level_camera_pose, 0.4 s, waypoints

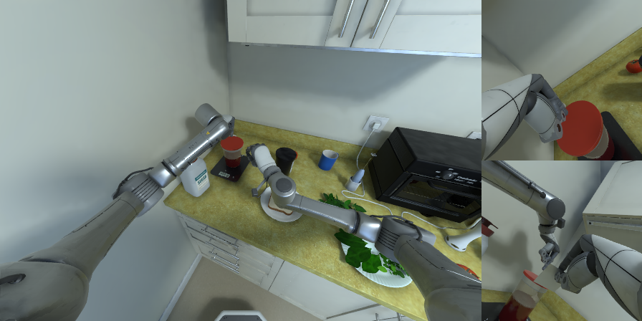R 33 433 537, -35 50 79, -20 -87 46, 0, tips 18 43 131, 18 53 133, 7 48 68, -11 46 60. L -50 444 699, 10 97 24, -35 26 -90, 0, tips 23 -48 86, 19 -51 134, 6 -47 81, -11 -43 72. Base. Head 0 41. Camera 655, 0 66 75, 100 0 0
R508608384465550579480413546000t500500500i500500500m500500500r500500500 L487611425510597524465526410000t500500500i500500500m500500500r500500500 B500500500 E500500

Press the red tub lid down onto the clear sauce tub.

Rt504521493i506475487m500500501r500499501 L487615424i500500501m500501500r500500499
